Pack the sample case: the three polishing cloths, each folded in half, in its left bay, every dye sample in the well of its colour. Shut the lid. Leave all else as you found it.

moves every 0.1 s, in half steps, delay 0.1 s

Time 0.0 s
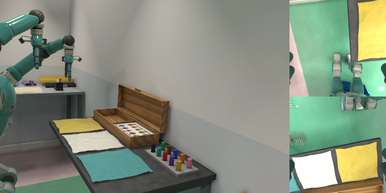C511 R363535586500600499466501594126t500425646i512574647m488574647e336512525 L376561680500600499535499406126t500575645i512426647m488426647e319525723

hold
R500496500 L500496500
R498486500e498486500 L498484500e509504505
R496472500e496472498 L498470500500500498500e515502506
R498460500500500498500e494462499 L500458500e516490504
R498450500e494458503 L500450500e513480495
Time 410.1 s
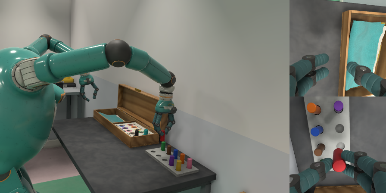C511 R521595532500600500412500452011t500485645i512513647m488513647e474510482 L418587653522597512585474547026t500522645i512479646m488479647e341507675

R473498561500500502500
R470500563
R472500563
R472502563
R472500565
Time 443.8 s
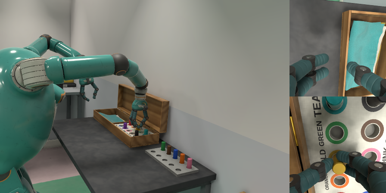C511 R495611597500600500412501452008t500486645i512506646m488515646e469524533 L418587653523597512585474546026t500522645i512479646m488479647e340507675

Rt500499500i500501500m500501500
Rt500498500i500503500m500502500
Rt500497500i500504500m500503500
Rt500496500i500505500m500504500
Rt500493500i500514501m500507500
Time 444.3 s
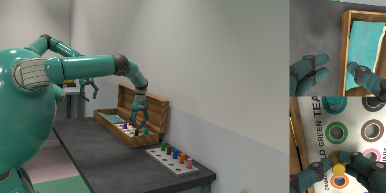C511 R495611597500600500412500452014t500482645i512508646m488518647e469524533 L418587653522597512585474546026t500522645i512479646m488479647e341507675

Rt500495500m500504500
hold
hold
R500500500
hold
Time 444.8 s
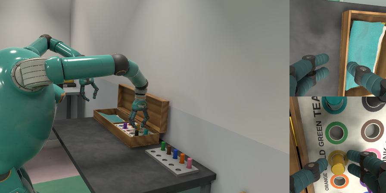C511 R495611597500600500412501452029t500477645i512522647m488522647e469524533 L418587653523597512585474546026t500522645i512479646m488479647e340507675

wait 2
R500492500
R500480500
R502470496
R507464489
R517466472
R529470457
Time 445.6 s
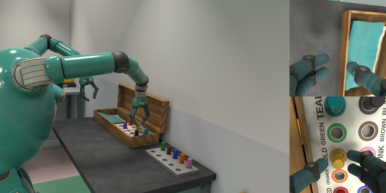C511 R496605595501600500412501452029t500477645i512522647m488522647e470519529 L418587653523597512585474546026t500522645i512479646m488479647e340507675

R537480446
R537486444
R537492442
R539494442e511490459
R539498440e509492461
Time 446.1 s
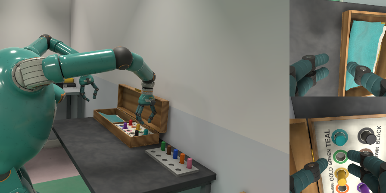C511 R506600580500600500412500452029t500477645i512522647m488522647e474516517 L418587653523597512585474546026t500522645i512479646m488479647e340507675

R539498442
R539500442
R542506437
R554508420
R561512413
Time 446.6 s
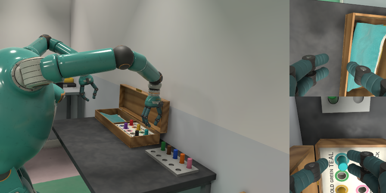C511 R514600568501600499414501448028t500477645i512522647m488522647e476516508 L417587654523597512585474547026t500522645i512479646m488479647e340507675

R549516427
R542522437t500500501
R537530444
R540542438
R535544440t500501500
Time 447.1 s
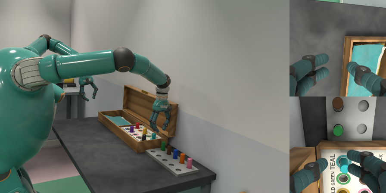C511 R522602557503600500415502447029t500476646i512522647m488522647e477519502 L417587654523597512585474547026t500522645i512479646m488479647e340507675

R531538445
R523530456
Rt500501500
hold
hold
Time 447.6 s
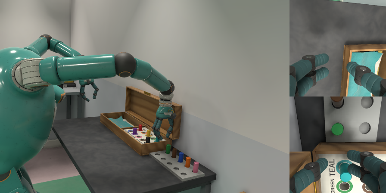C511 R526608551502600499414501449028t500477646i512522647m488522647e478521500 L418587653523597512585474546026t500522645i512479646m488479647e341507675

Rt500501499
hold
hold
hold
R505502491 L510502499t500496500i500504500m500505500
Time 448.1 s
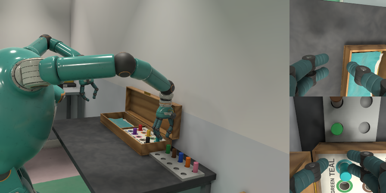C511 R526608551502600499414501449027t500478645i512522647m488522647e478521500 L417587653523597512585474547026t500522645i512479646m488479647e340507675

R503498494t500499500 L518504500500500502500
R500490498 L530506500497500506500t500496500i500504500m500505500
R496482500 L542510503497500506500t500496500i500505500m500505500
R492476497t500499501 L552514506495500507500t500496500m500505500
R487476492 L558518507495500509500t500496500i500505500m500503500
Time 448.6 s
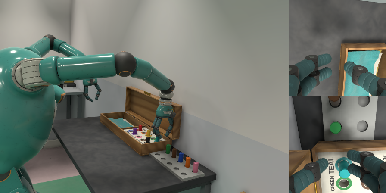C511 R525605551500600499413500451028t500477645i512522647m488522647e477519499 L425589653519598511586478547015t500517645i512484646m488485647e351508675

R479482487 L561520509495500509500t500495498i500504499m500505498
R478486481 L561522509495500509500t500498500i500502500m500501500
R481490476 L561524511495500507500t500495498i500504498m500505498e568512484
R489494471e495482471 L559526513497500508500t500501501i500500501m500499501
R500498466 L560524517497500508500
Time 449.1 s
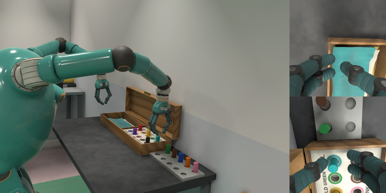C511 R520601546500600500412500452029t500476646i512522647m488522647e476514491 L441595656510599505587488548004t500511644i512489645m488491646e370511671

R510500463 L562526518495500509500
R514500465 L562528518495500509500
R516502470 L556534517495500509500m500499500
R513504477 L546540516497500506500
R508504485 L535544514498500504500
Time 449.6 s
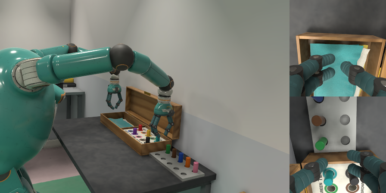C511 R523601537500600500412500452029t500476646i512522647m488522647e476514486 L457603661501600501588499548008t500513645i512488647m488488647e387522665

L521546511
L509542505
L504532502
L502522500
L502512500
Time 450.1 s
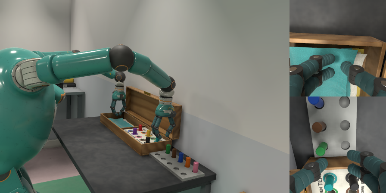C511 R523601536500600500412500452029t500476646i512522647m488522647e476514486 L461613663500600500588500548008t500513645i512488647m488488647e391529662

hold
hold
hold
L498500504
L495500505
L495498509
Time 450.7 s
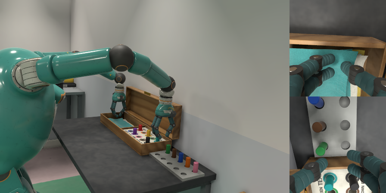C511 R523601536500600500412500452029t500476646i512522647m488522647e476514486 L461614663500600500588500548008t500513645i512488647m488488647e391529663

L492498513
L490500517
L487500521
L487500523
L485500526
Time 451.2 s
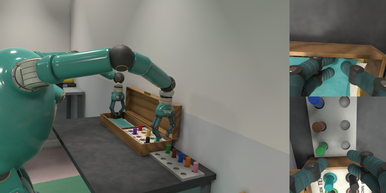C511 R523601536500600500412500452029t500476646i512522647m488522647e476514486 L459614666501600500588500548008t500513645i512488647m488488647e388529664

L482502532
L477502538502500502500i500501499
L475502543
L470502549
L468502551
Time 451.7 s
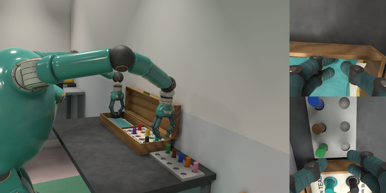C511 R524602535500600500412500452029t500476646i512522647m488522647e476514485 L457613669501600499588500548008t500513645i512488647m488488647e386529666

L468504551
L470504549
L468504551
L468504551
L466504552i500500499
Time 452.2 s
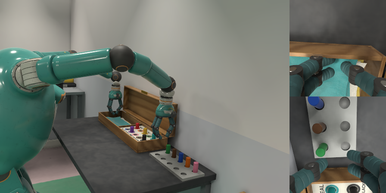C511 R524601535500600500412500452029t500476646i512522647m488522647e476514486 L453613675501600498588500548008t500513645i512488647m488488647e383529668

L466504552
L464504552
L464504550
L466504550
L468504547
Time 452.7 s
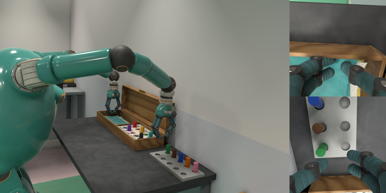C511 R524602535500600500412500452029t500476646i512522647m488522647e476514486 L449613681501600499588500548007t500513645i512489646m488488647e379529670

L469504543i500499500
L471504539
L473504537
Li500498501
hold
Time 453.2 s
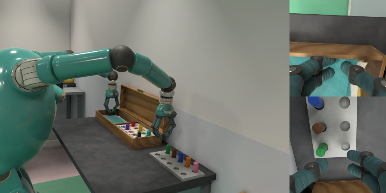C511 R524602535500600500412500452029t500476646i512522647m488522647e476514486 L447613684501600499588500548007t500513645i512489646m488488647e377529671

Li500498501
hold
Li500497501
hold
hold
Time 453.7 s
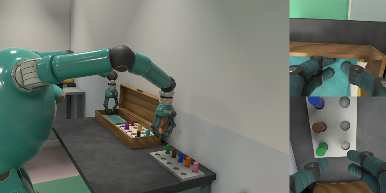C511 R524601536500600500412500452029t500476646i512522647m488522647e476514486 L446613685501600499588500548007t500513645i512489647m488488647e377529671

hold
R500498502 L483504522e496494502
L483504524
L480504530
L478504530
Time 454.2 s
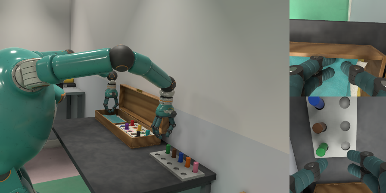C511 R524601535500600500412500452029t500476646i512522647m488522647e476514486 L446613686501600499588500548008t500513645i512488647m488488647e377528671

L478504532i500497500
L478504532
L478504530
hold
hold
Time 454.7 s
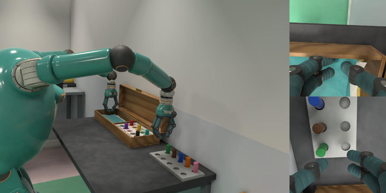C511 R524601535500600500412500452029t500476646i512522647m488522647e476514486 L445613687501600499588500548008t500513645i512488646m488488647e376528672

hold
Li500498501
hold
hold
hold
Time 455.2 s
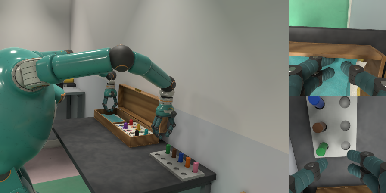C511 R524601536500600500412500452029t500476646i512522647m488522647e476514486 L444613688501600499588500548008t500513645i512487647m488488647e376528672

L493502505
L498502496
L506500487
L511498479
L511488479i500501500
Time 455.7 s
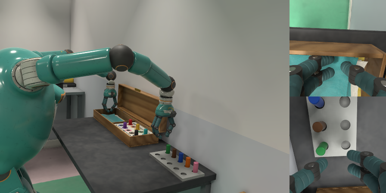C511 R523601536500600500412500452029t500476646i512522647m488522647e476514486 L444613687500600500588500548009t500513645i512486647m488488647e376528671

L508482485
L503476492
L499474494
L495462487
L490452479500500498500
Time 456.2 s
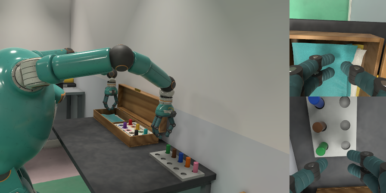C511 R524601536500600500412500452029t500476646i512522647m488522647e476514486 L445608684500600500588500548008t500513645i512487647m488488647e375524671

L480444463505500493500
L466444448508500487500
L457452438508500485500
L451462436508500485500
L447470437508500487500
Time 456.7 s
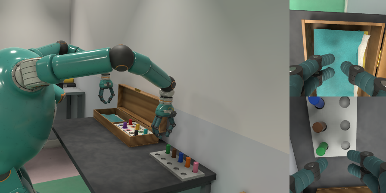C511 R523601536500600500412500452029t500476646i512522647m488522647e476514486 L437594671510599506587488548008t500513645i512487647m488488647e359512675

L445474439506500487500e435474504
L446482445505500489500e443476501
L451488452503500490500
L464494465503500494500
L476496479502500496500
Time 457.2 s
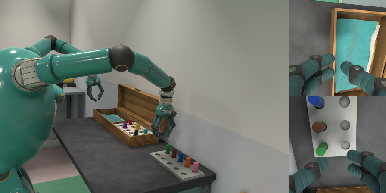C511 R523601536500600500412500452029t500476646i512522647m488522647e476514486 L424589657521597512585476547008t500513645i512487647m488488647e345508675

L489498491
hold
hold
hold
R511504507
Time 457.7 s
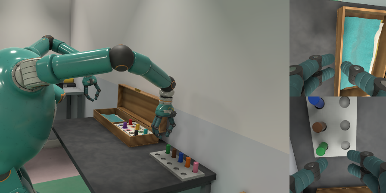C511 R524601536500600500412500452029t500476646i512522647m488522647e476514486 L422588655522597513585474547008t500513645i512487647m488488647e344508675

R524508515
R532518518
R532524518
R525528513
R517528510
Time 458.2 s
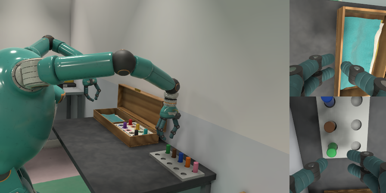C511 R530605540499600500412500452029t500476646i512522647m488522647e478521494 L422588655522597513585475547008t500513645i512487647m488488647e344508675

R509518505
hold
hold
hold
R500504500
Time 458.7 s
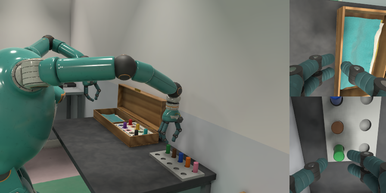C511 R532608540500600500412500452029t500476646i512522647m488522647e478523496 L422588655522597513585475547008t500513645i512487647m488488647e344508675

R500508500
R500512500
R500516500
R500518500
R500518500
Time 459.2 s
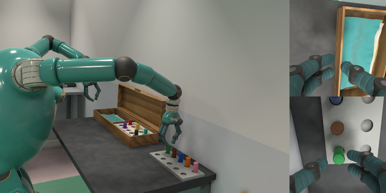C511 R532612540500600500412500452029t500476646i512522647m488522647e479525496 L422588655522597512585475547008t500513645i512487647m488488647e344508675

R500518500
R500518500
R500514500
R500508500
R500504500
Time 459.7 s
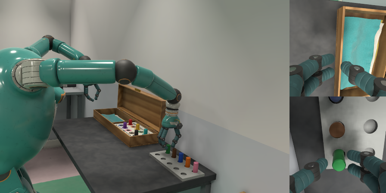C511 R532616540500600500412500452029t500476646i512522647m488522647e479528497 L422588655522597512585475547008t500513645i512487647m488488647e344508675

hold
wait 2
Rt500506500i500495500m500495500
hold
Rt500506500i500495500m500495500
Rt500506500i500495500m500495500
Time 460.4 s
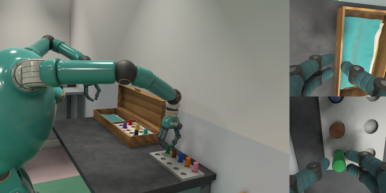C511 R532616540500600500412500452020t500481646i512518647m488519647e479528497 L422588655522597513585475547008t500513645i512487647m488488647e344508675

Rt500506500i500495500m500495500
Rt500506500i500495500m500495500
Rt500502499i500499499m500499499
Rt500506497i500496498m500496498
Rt500510495i500493497m500493497
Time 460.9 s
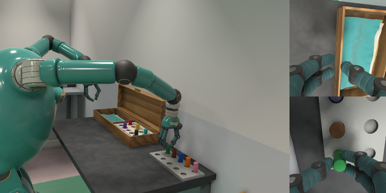C511 R532616540500600500412500452013t500485646i512514647m488516647e479528497 L422588655522597512585475547008t500513645i512487647m488488647e344508675

Rt500512495i500491497m500491497
Rm500491497
hold
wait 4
R500494500
R500488500
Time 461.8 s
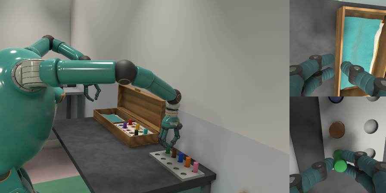C511 R532616540500600500412500452010t500487645i512513646m488515646e479528497 L422588655522597512585475547008t500513645i512487647m488488647e344508675

R500480500
R500472500
R500462500
R500456500
R498462502
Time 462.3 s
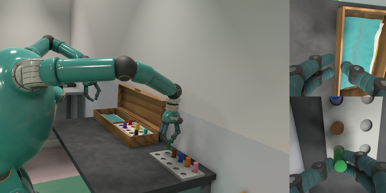C511 R532607540500600500412500452010t500487645i512513646m488515646e478523495 L422588655522597513585475547008t500513645i512487647m488488647e344508675

R494472503
R489472507
R483466510
R470462519e493462495
R456464527
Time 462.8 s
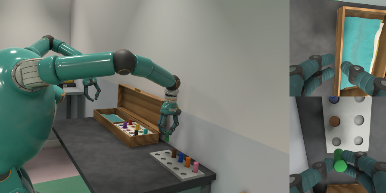C511 R528598543500600500412500452010t500487645i512513646m488515646e477516494 L422588655522597513585475547008t500513645i512487647m488488647e344508675

R450474534
R449486536
R449496542
R452500547
R458502551
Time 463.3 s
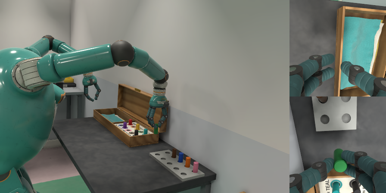C511 R514595554500600500412500452010t500487645i512513646m488515646e475510496 L422588655522597513585475547008t500513645i512487647m488488647e344508675

R461500554
R465500556
R467500556
R467502558
R469500559e492498549
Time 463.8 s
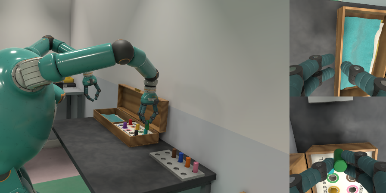C511 R505595569500600500412500452010t500487645i512513646m488515646e475510506 L422588655522597513585475547008t500513645i512487647m488488647e344508675

R471500559e490498551
R473502559
R481518558
R491528555
R497536542
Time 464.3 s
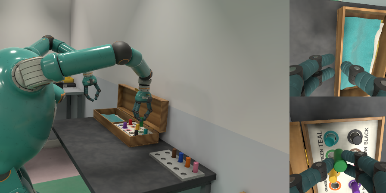C511 R499598585500600500412500452010t500487645i512513646m488515646e472513520 L422588655522597513585475547008t500513645i512487647m488488647e344508675

R501536526
R501530512
R502522504
R502512500
hold
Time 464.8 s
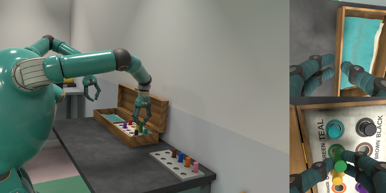C511 R499605588500600500412500452010t500487645i512513646m488515646e472518525 L422588655522597513585475547008t500513645i512487647m488488647e344508675

hold
hold
R502502502
R503506506
R503510504
R502512502
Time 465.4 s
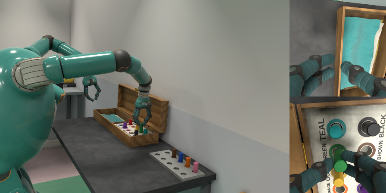C511 R500607589500600500412500452010t500487645i512513646m488515646e472520526 L422588655522597512585475547008t500513645i512487647m488488647e344508675

R500512500
R500514500
R500514500
R500514500
R500510500t500509496m500490496
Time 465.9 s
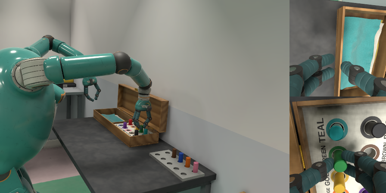C511 R500610589500600500412500452010t500487645i512513646m488515646e472522526 L422588655522597512585475547008t500513645i512487647m488488647e344508675

R500508500
hold
R500502500
hold
hold
